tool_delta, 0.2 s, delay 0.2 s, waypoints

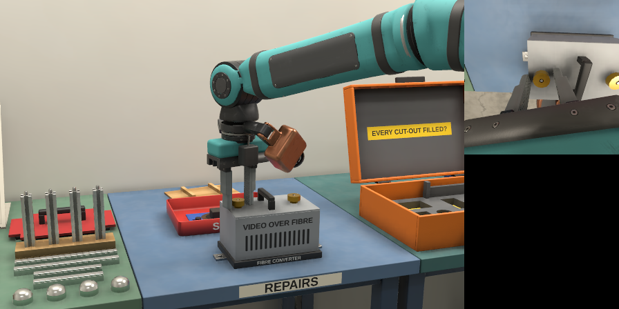R 11 338 1070, 0 100 0, 84 0 53, 38. Camera 454, 0 23 97, 100 0 0

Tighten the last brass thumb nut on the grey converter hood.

R500500500500500500500
